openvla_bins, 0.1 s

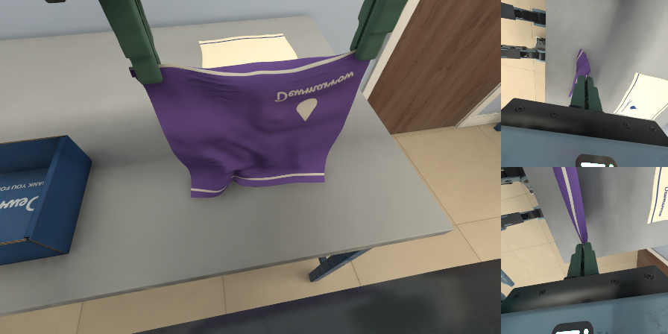R 120 -128 238, -1 56 83, -17 -82 55, 2. L -98 -96 219, 1 56 83, -17 -81 55, 3. Base. Head -10 56. Camera 364, 0 -56 -83

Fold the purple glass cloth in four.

127 126 134 128 128 128 0 127 126 135 128 128 128 0 128 128 128 128 128
